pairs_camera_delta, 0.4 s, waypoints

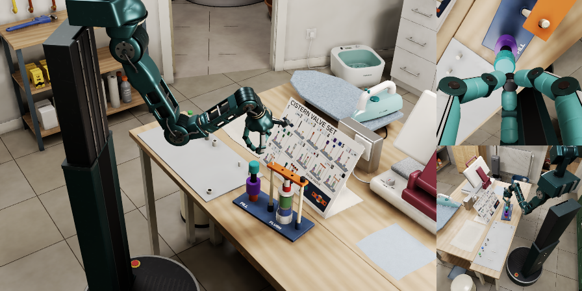R 141 9 2002, 1 81 58, -72 41 -56, 12, tips 0 -13 152, 13 8 152, -13 7 152. Base. Camera 1431, -1 -81 -58

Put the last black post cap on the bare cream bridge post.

position x=+47 y=+22 z=-46 rotation rx=-0.3 ry=+7.9 rz=+4.9 grip=-12 thumb thumb_x=+0 thumb_y=+11 thumb_z=-5 index index_x=-15 index_y=-9 index_z=-9 middle middle_x=+15 middle_y=-8 middle_z=-9 | base forward=+0 left=+0 turn_left=+0.0
